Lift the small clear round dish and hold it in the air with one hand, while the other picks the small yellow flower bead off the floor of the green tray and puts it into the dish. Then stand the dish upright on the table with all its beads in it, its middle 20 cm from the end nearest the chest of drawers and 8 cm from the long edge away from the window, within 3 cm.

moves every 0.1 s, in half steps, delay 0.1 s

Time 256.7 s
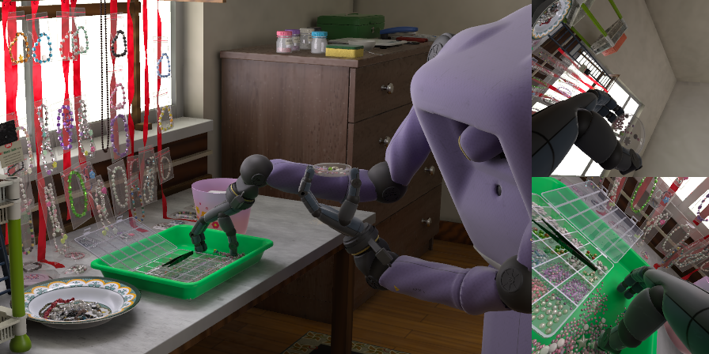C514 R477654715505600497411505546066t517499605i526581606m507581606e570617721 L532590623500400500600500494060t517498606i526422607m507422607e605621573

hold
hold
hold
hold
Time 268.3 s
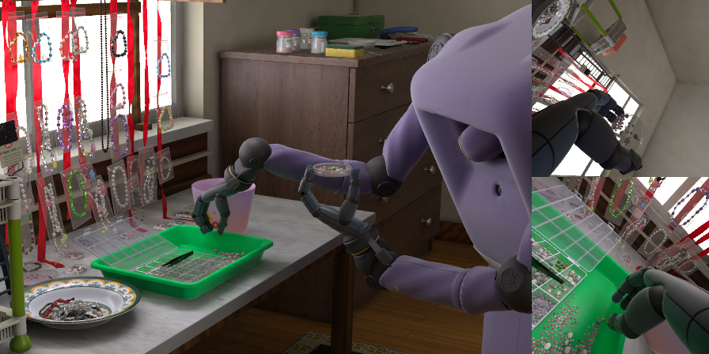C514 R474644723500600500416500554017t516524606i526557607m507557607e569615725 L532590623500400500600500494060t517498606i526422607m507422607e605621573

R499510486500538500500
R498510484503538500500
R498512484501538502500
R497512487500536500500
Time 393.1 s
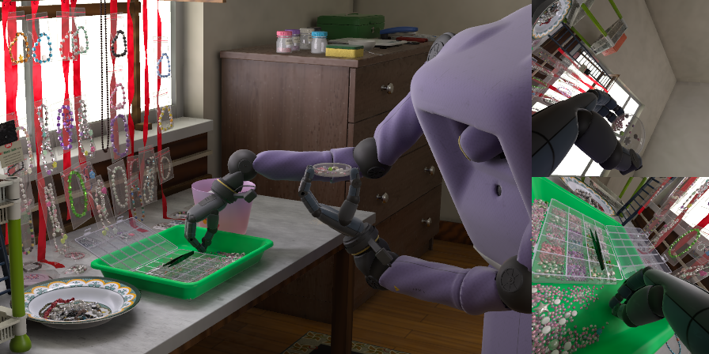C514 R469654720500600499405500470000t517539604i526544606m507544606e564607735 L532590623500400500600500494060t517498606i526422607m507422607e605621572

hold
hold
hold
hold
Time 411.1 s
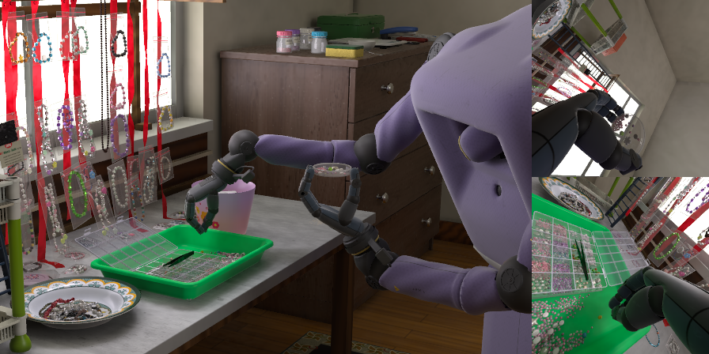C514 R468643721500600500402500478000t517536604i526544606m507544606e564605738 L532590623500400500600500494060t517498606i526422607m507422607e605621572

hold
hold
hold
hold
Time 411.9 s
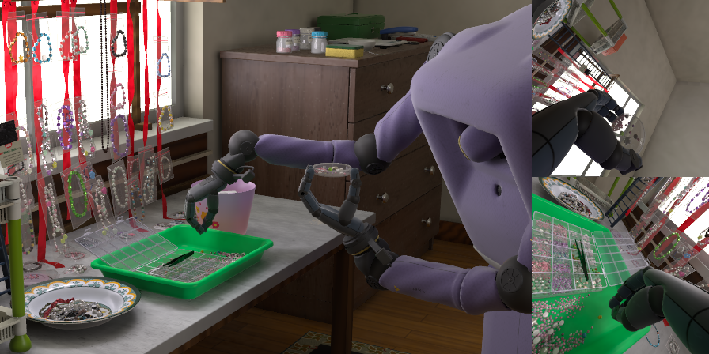C514 R468643721500600500402500478000t517536604i526544606m507544606e564605738 L532590623500400500600500494060t517498606i526422607m507422607e605621572

hold
Rt501500500i500501500m500501500
Rt500495501i500505501m500505501
Rt500491501i500510501m500509501
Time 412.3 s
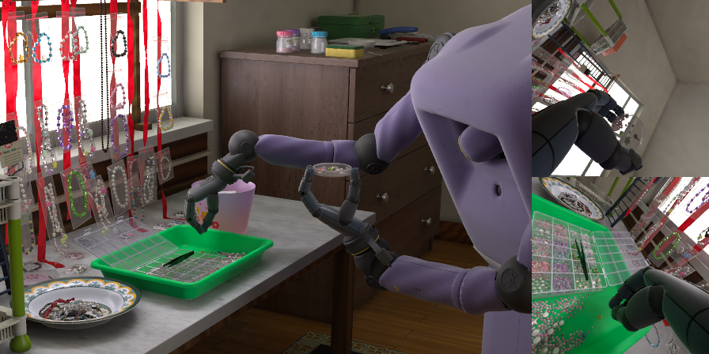C514 R468643721500600500402500478000t517536604i526544606m507544606e564605738 L532590623500400500600500494060t517498606i526422607m507422607e605621572

Rt500490501i500510501m500509501
Rm500506500
Ri500503499
Rt500499500i500500499
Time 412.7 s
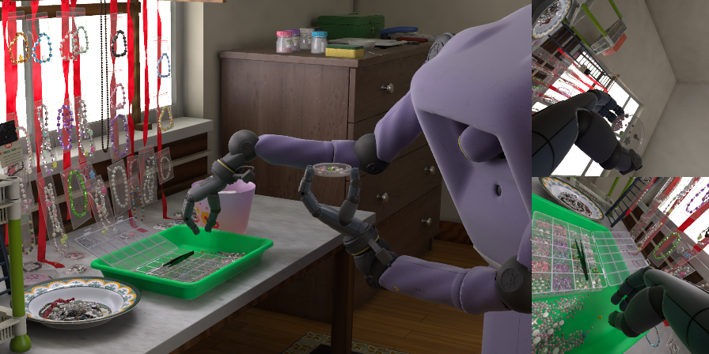C514 R468643721500600500402500478012t517526605i526554607m507554607e564605738 L532590623500400500600500494060t517498606i526422607m507422607e605621572

hold
Rm500499500
hold
Rt500501501i500499500
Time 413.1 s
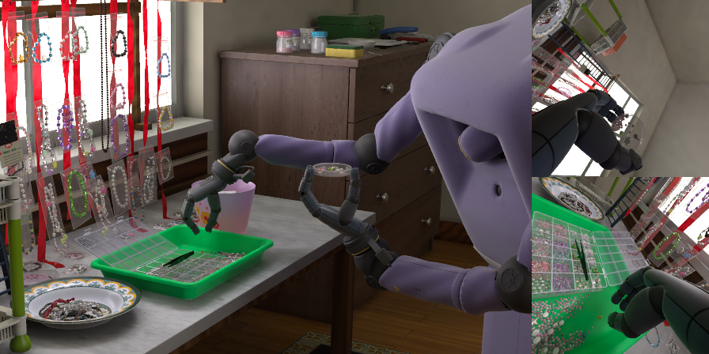C514 R468643721500600500402500478012t517526605i526554607m507554607e564605738 L532590623500400500600500494060t517498606i526422607m507422607e605621572

hold
hold
Rt500501500
R502502499500502500500
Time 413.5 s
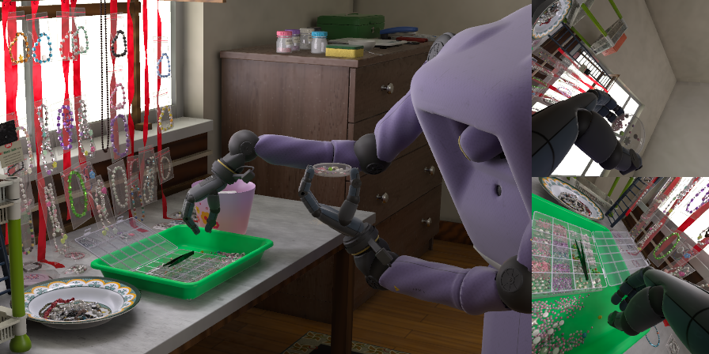C514 R468643721500600500402500478011t517527606i526553607m507553607e564605738 L532590623500400500600500494060t517498606i526422607m507422607e605621572

R502508496500510497500
R501518494502520496500
R501526492501530494500
R501530492501532494500
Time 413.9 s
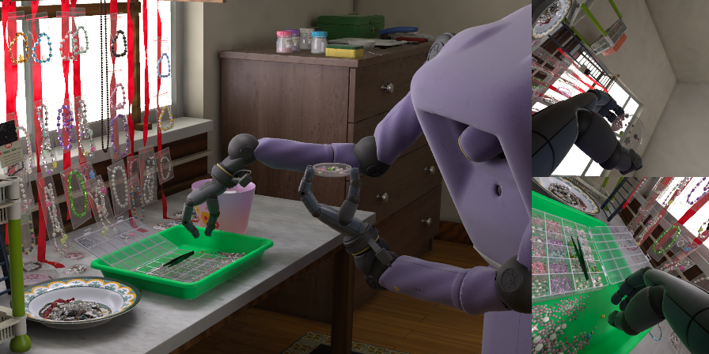C514 R468646720502600501401502489010t517527606i526553607m507553607e564606736 L532590623500400500600500494060t517498606i526422607m507422607e605621572

R500534493501524494500
R499532496500514497500
R502524499
R503516498
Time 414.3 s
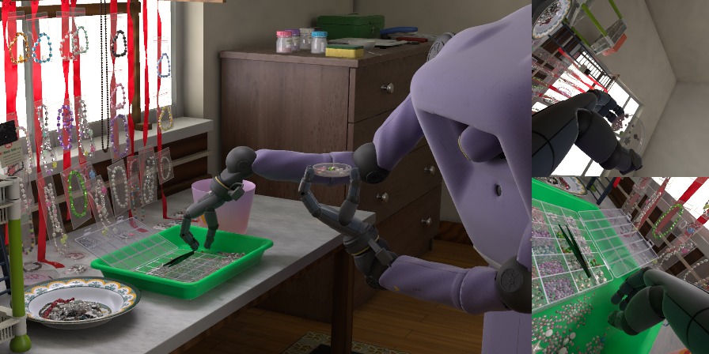C514 R468653719505600500400505504010t517527606i526553607m507553607e563609731 L532590623500400500600500494060t517498606i526422607m507422607e605621573

hold
hold
R501500502
hold
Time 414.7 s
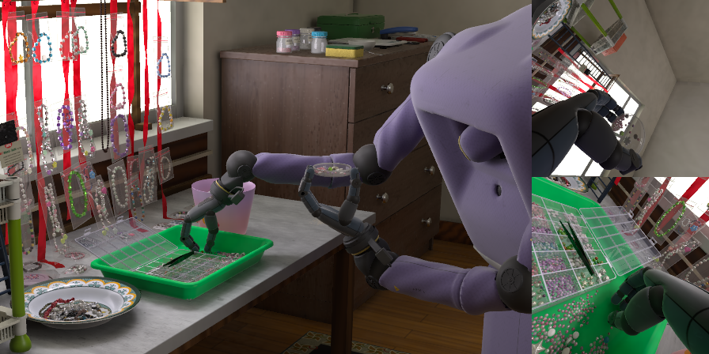C514 R468654719505600500400505504010t517527606i526553607m507553607e563609730 L532590623500400500600500494060t517498606i526422607m507422607e605621573

hold
hold
hold
hold
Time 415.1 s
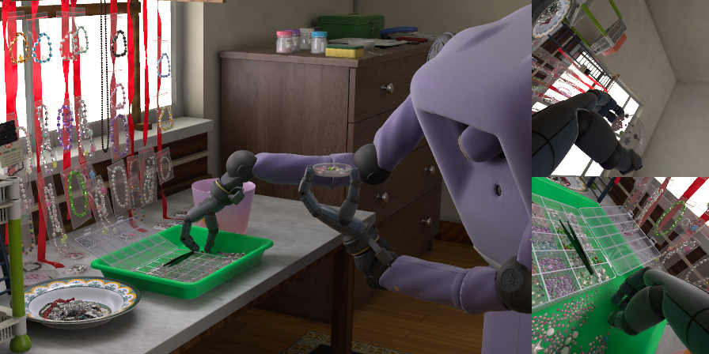C514 R468654719505600500400505504010t517527606i526553607m507553607e563609730 L532590623500400500600500494060t517498606i526422607m507422607e605621572

hold
hold
hold
hold
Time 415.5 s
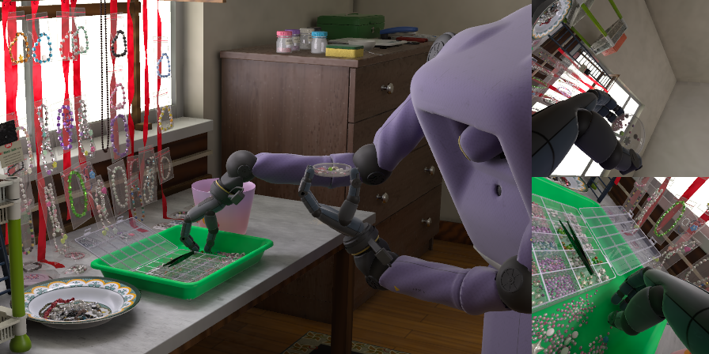C514 R468654719505600500400505504010t517527606i526553607m507553607e563609730 L532590623500400500600500494060t517498606i526422607m507422607e605621572

R502500499
R502502499
hold
R503502498
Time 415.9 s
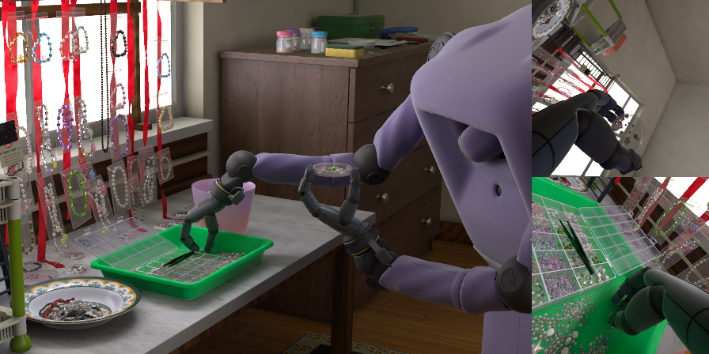C514 R468654719505600500400505504010t517527606i526553607m507553607e563609730 L532590623500400500600500494060t517498606i526422607m507422607e605621572

R503502498500502500500
hold
hold
hold
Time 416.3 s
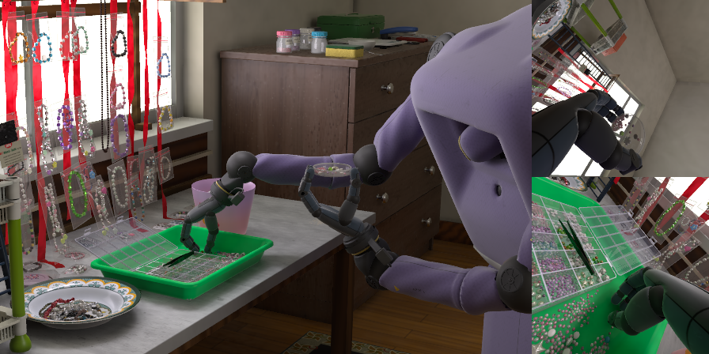C514 R468654719505600500400505505010t517527606i526553607m507553607e564609730 L532590623500400500600500494060t517498606i526422607m507422607e605621573

hold
hold
hold
hold
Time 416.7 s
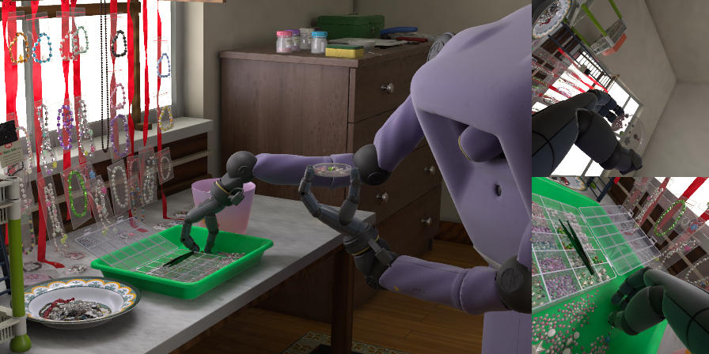C514 R468654719505600500400505505010t517527606i526553607m507553607e564609730 L532590623500400500600500494060t517498606i526422607m507422607e605621573

Rm500500499
hold
hold
hold
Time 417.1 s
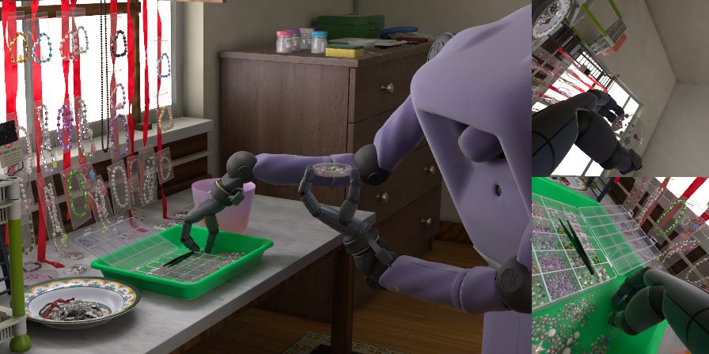C514 R468655719505600500400505505010t517527606i526553606m507553606e564609730 L532590623500400500600500494060t517498606i526422607m507422607e605621573

hold
hold
hold
hold
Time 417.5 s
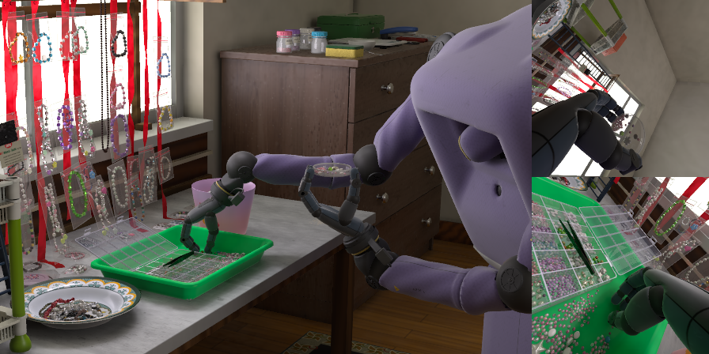C514 R468655719505600500400505505010t517527606i526553606m507553606e564609730 L532590623500400500600500494060t517498606i526422607m507422607e605621573

hold
hold
hold
hold
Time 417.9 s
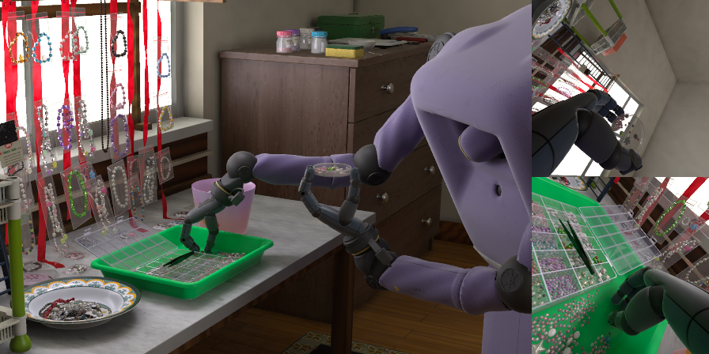C514 R468655719505600500400505505010t517527606i526553606m507553606e564609730 L532590623500400500600500494060t517498606i526422607m507422607e605621573

R502494499500494503500
R502488499499488506500
R503482500500480507500
R503482500500474507500
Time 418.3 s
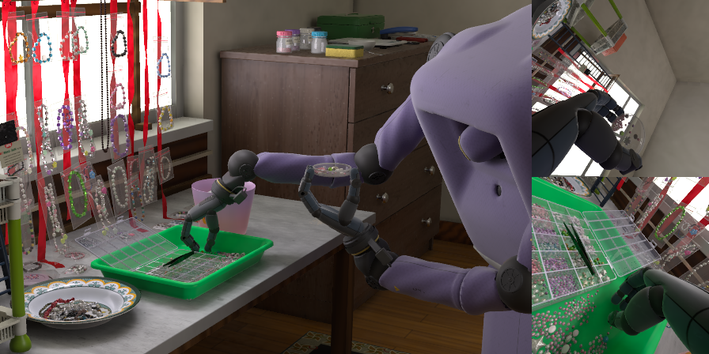C514 R468653719503600500400503499010t517527606i526553606m507553606e564609731 L532590623500400500600500494060t517498606i526422607m507422607e605621573

R502488499499468506500m500500501
R504496499500466503500m500500501
R504498499498464501500m500500501
R503498498500464500500m500500499
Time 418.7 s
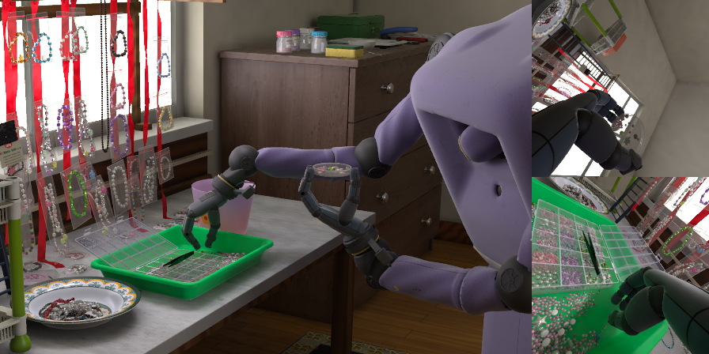C514 R469651719500600500403500475010t517527606i526553607m507553607e565607736 L532590623500400500600500494060t517498606i526422607m507422607e605621572

R502498499500464500500
R503500498500464500500
R504504499500468500500
R503508500500474500500
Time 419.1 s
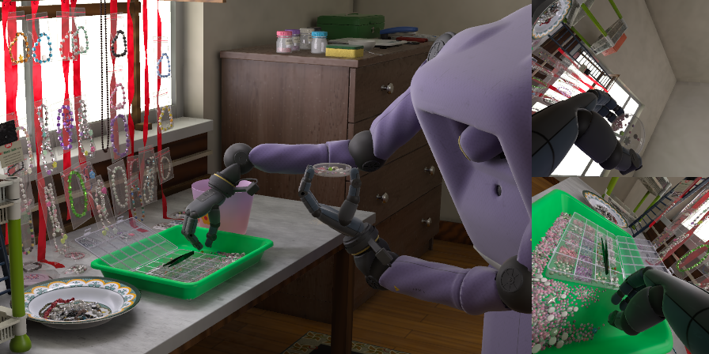C514 R469651718500600500413500450010t517527606i526553606m507553606e562603738 L532590623500400500600500494060t517498606i526422607m507422607e605621572

R503512500500480500500
R502510499498486501500
R502508499
R502502499
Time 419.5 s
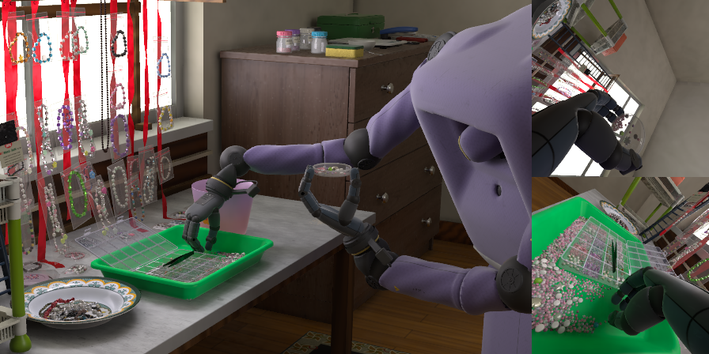C514 R469654718500600499421500439010t517527606i526553606m507553606e559602737 L532590623500400500600500494060t517498606i526422607m507422607e605621572

hold
hold
hold
hold
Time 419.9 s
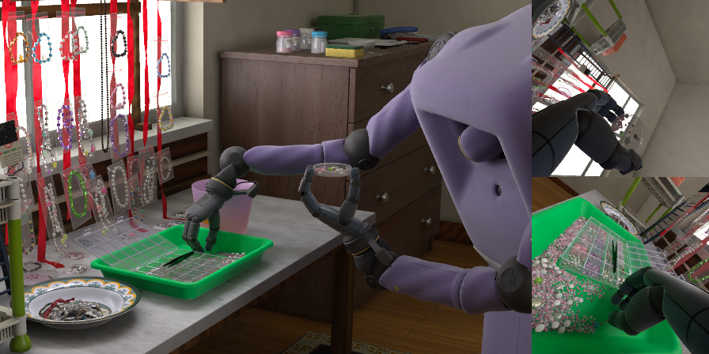C514 R469654718500600499421500439010t517527606i526553606m507553606e559602737 L532590623500400500600500494060t517498606i526422607m507422607e605621572

hold
hold
hold
hold
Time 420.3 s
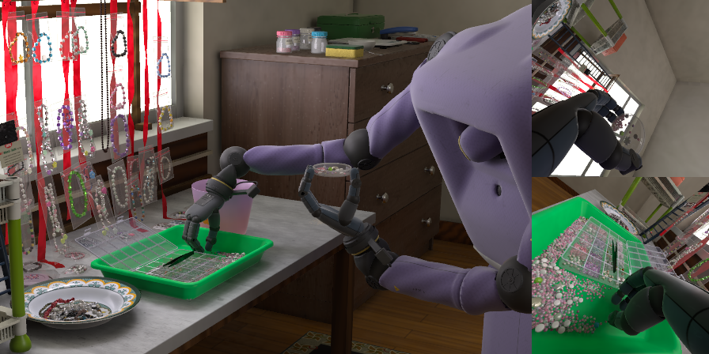C514 R469654718500600499421500439010t517527606i526553606m507553606e559602737 L532590623500400500600500494060t517498606i526422607m507422607e605621572

hold
hold
R502502499503500500500
hold
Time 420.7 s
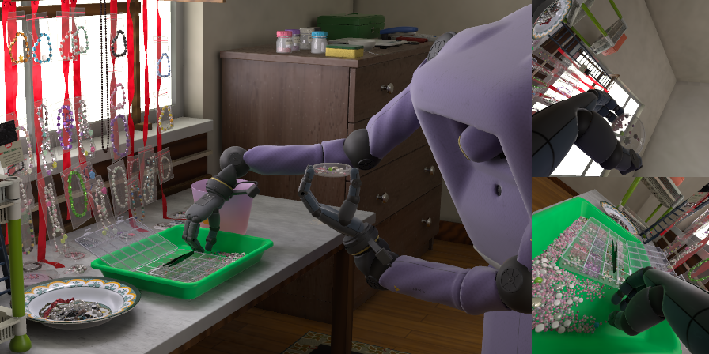C514 R469654718500600499421500439010t517527606i526553606m507553606e559602737 L532590623500400500600500494060t517498606i526422607m507422607e605621572

R502502499
hold
Rt500505500i500495500m500495500
hold
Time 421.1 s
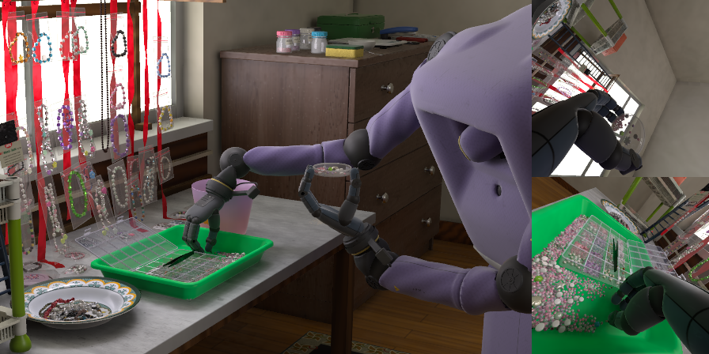C514 R469654719500600501421501439010t517527606i526553606m507553606e559602737 L532590623500400500600500494060t517498606i526422607m507422607e605621572

Rt500505500
Rt500505500i500495500m500495500
Ri500497500m500497500
Rt500507498i500496498m500498499
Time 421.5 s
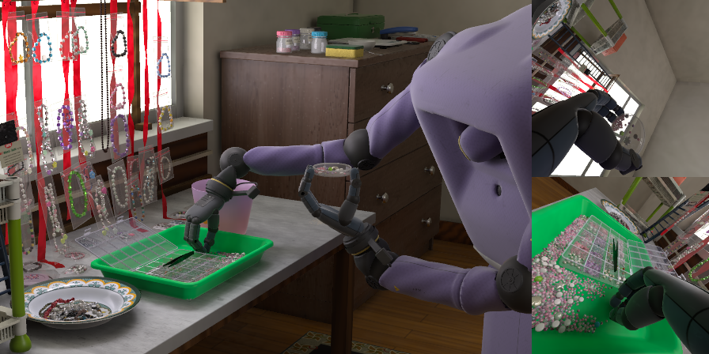C514 R469654719500600501421500439000t517533606i526547606m507547606e559602737 L532590623500400500600500494060t517498606i526422607m507422607e605621572

Rt501515494i500491495m500495498
Rt502522489i500486492m500492496
Rt502519491i500487493m500493497
Rt502515493i500489495m500495498
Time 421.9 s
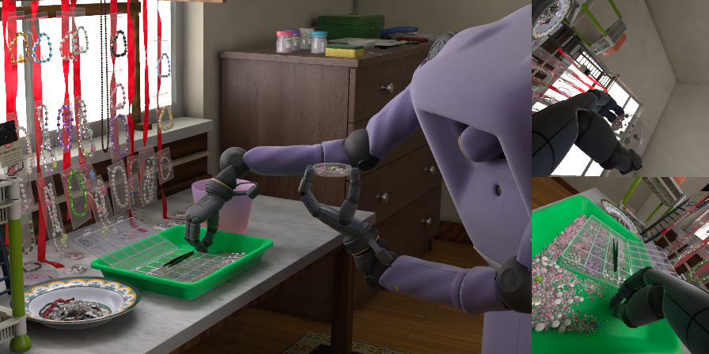C514 R469654718500600501421500439000t517539604i526544605m507544605e559602737 L532590623500400500600500494060t517498606i526422607m507422607e605621572

hold
Rt502516493i500489494m500495498
Rt502517492
Ri500488493m500494497
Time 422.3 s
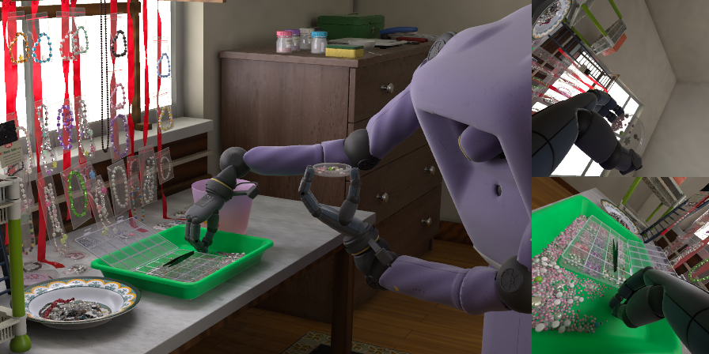C514 R469654718500600500421500439000t517539604i526544606m507544606e559602737 L532590623500400500600500494060t517498606i526422607m507422607e605621572

Rt502514494i500490495m500495498
hold
Rt502515493i500489494
Rt502516492m500495497
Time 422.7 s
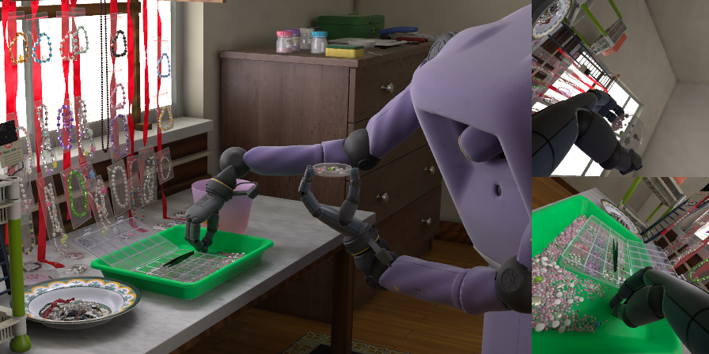C514 R469654718500600501421500439000t517539604i526544606m507544606e559602737 L532590623500400500600500494060t517498606i526422607m507422607e605621572

hold
Rt502517491i500488493
Rt503518491m500494497
Rt503519491i500487493
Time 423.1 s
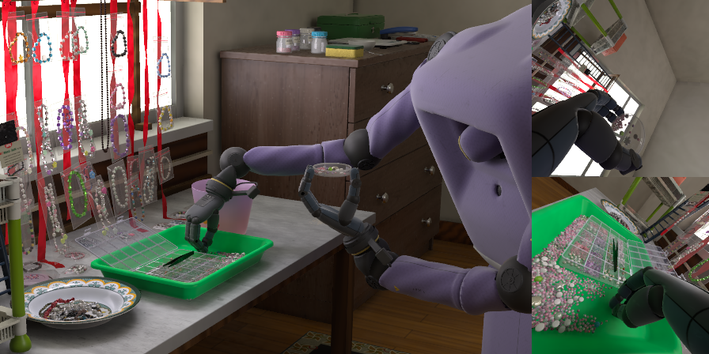C514 R469654719500600501421500439000t517539604i526544606m507544606e559602737 L532590623500400500600500494060t517498606i526422607m507422607e605621572

Rt503519490i500487492
Rt503520490
Rt503519491
Rt503520490
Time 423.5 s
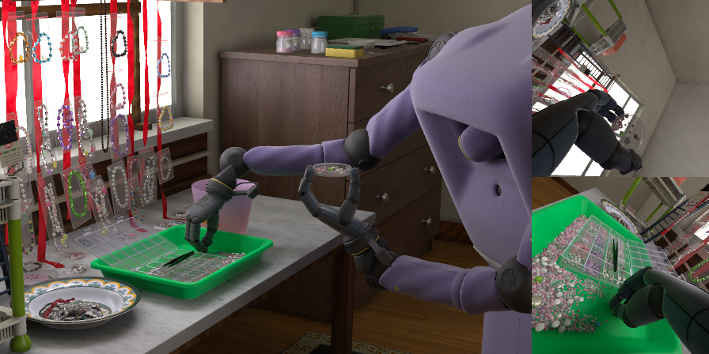C514 R469654719500600501421500439000t517539604i526544606m507544606e559602737 L532590623500400500600500494060t517498606i526422607m507422607e605621572

Rt503519490
Rt502515493i500490494m500495498
hold
Rt502514494i500490495m500496498
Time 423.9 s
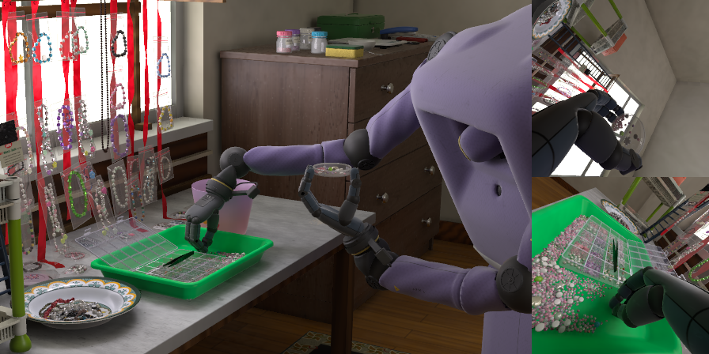C514 R469654719500600501421500439000t517539604i526544606m507544606e559602737 L532590623500400500600500494060t517498606i526422607m507422607e605621572

Rt501509496i500494497m500498499
Rt501504498i500497498m500499499
Rt501502499i500498499m500500499
Rt501504499i500497499m500499500
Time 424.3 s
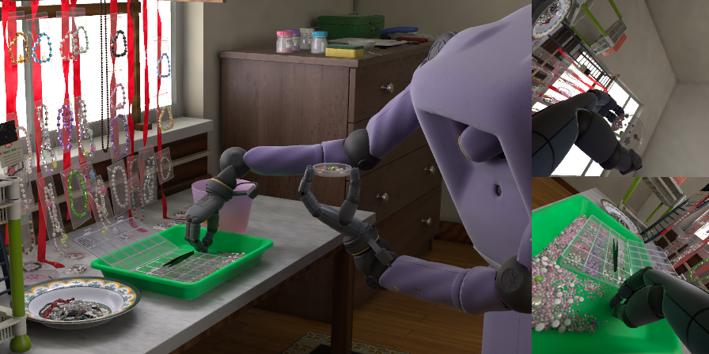C514 R469654719500600501421501439000t517538605i526544606m507544606e559602737 L532590623500400500600500494060t517498606i526422607m507422607e605621572

Rt501506498i500496498
Rt501507498i500495498m500498500
Rt501508497i500494497m500497499
Rt501509497
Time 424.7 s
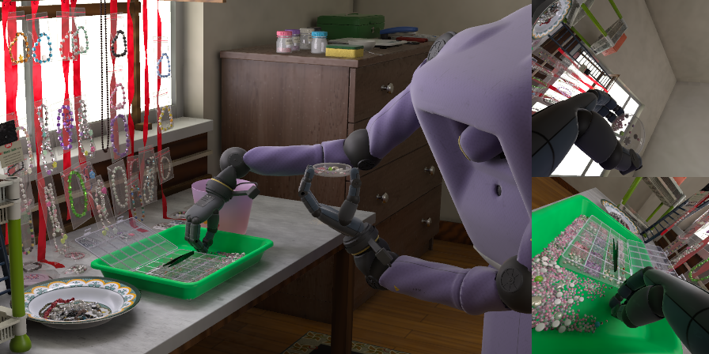C514 R469654719500600501421501439000t517538605i526545606m507545606e559602737 L532590623500400500600500494060t517498606i526422607m507422607e605621572

R502496499t501510496i500493496
R502492499m500497498
R501490502t501511495i500492496m500496498
R501484502t502512495
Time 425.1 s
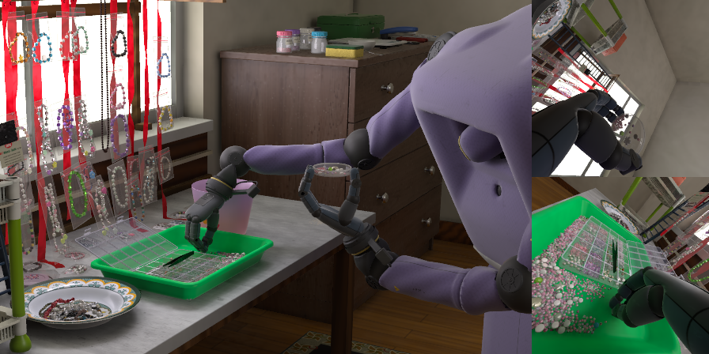C514 R469653718500600501421501439000t517538605i526544606m507544606e559602737 L532590623500400500600500494060t517498606i526422607m507422607e605621572

R500478503t502513494i500491495m500496498
R498474504t502514494
R498468507i500490495m500495498
R496466508498500501500t502515493i500489494
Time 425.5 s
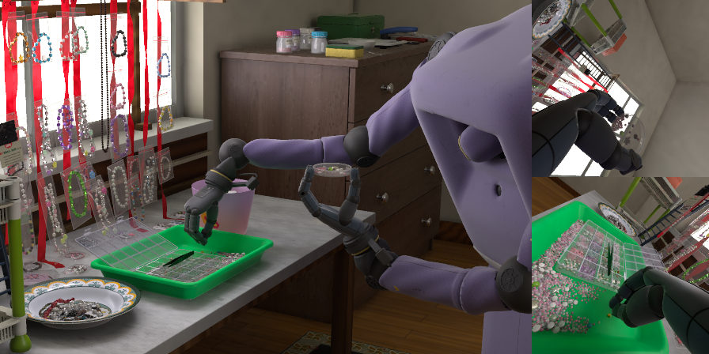C514 R469649719500600501421500439000t517539604i526544606m507544606e559601738 L532590623500400500600500494060t517498606i526422607m507422607e605621572

R498470507t501509496i500493497m500497499
R500480503t500501499i500499499m500501500
Rt500499500i500501500
hold
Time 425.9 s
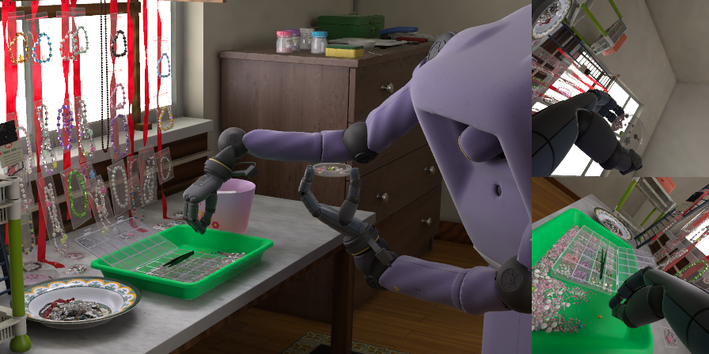C514 R468643721500600500421500439000t517538604i526545606m507545606e558599740 L532590623500400500600500494060t517498606i526422607m507422607e605621572

hold
Ri500499500
hold
hold
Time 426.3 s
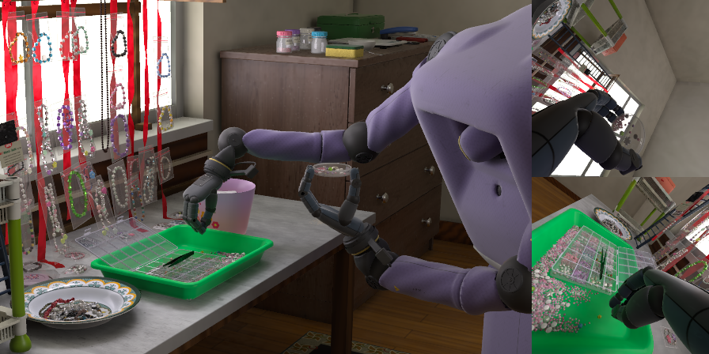C514 R468643721500600500421500439000t517537605i526545606m507545606e558599740 L532590623500400500600500494060t517498606i526422607m507422607e605621572

hold
hold
hold
hold
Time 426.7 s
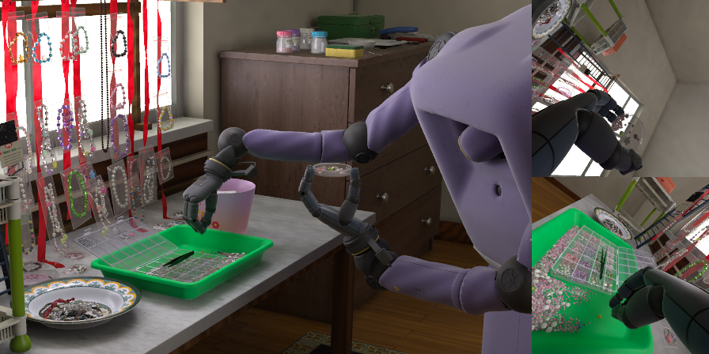C514 R468643721500600500421500439000t517537605i526545606m507545606e558599740 L532590623500400500600500494060t517498606i526422607m507422607e605621572

hold
hold
hold
hold
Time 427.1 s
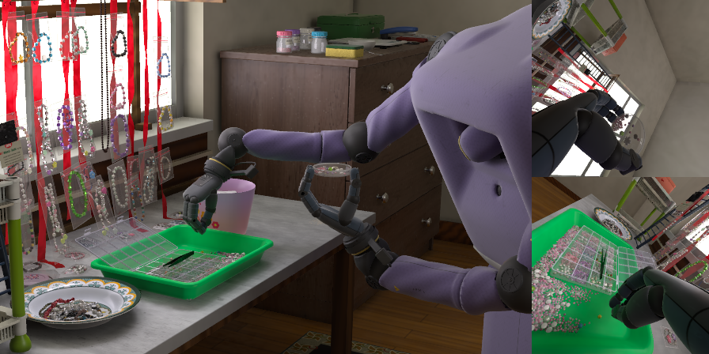C514 R468643721500600500421500439000t517537605i526545606m507545606e558599740 L532590623500400500600500494060t517498606i526422607m507422607e605621572

hold
hold
hold
hold
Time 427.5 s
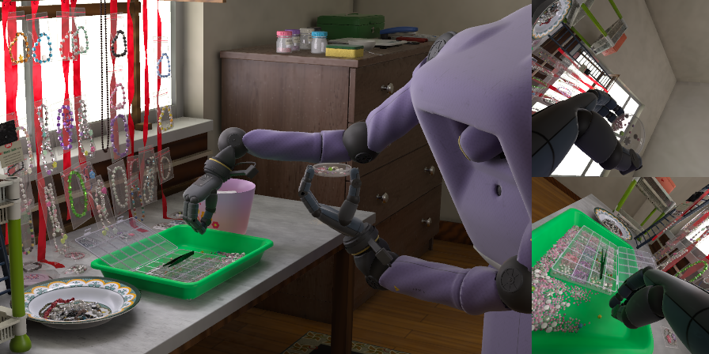C514 R468643721500600500421500439000t517537605i526545606m507545606e558599740 L532590623500400500600500494060t517498606i526422607m507422607e605621572

hold
hold
hold
hold
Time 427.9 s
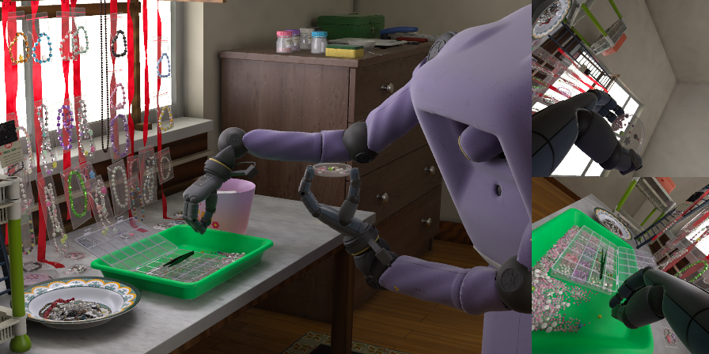C514 R468643721500600500421500439000t517537605i526545606m507545606e558599740 L532590623500400500600500494060t517498606i526422607m507422607e605621572

hold
hold
hold
hold
